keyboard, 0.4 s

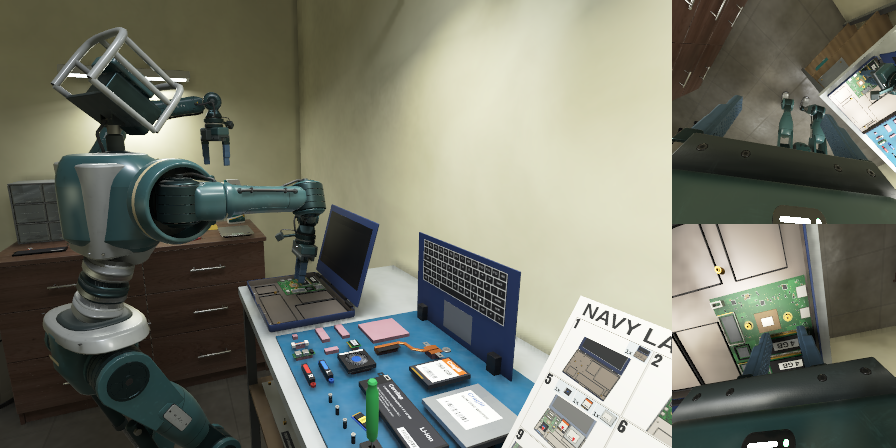R -126 462 1263, -16 99 -6, -37 0 93, 36. L -435 85 1447, 0 100 0, 78 0 -63, 110. Base. Camera 490, 0 21 98, 100 1 0

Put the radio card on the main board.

R> d17 r26 s40 i1 l2
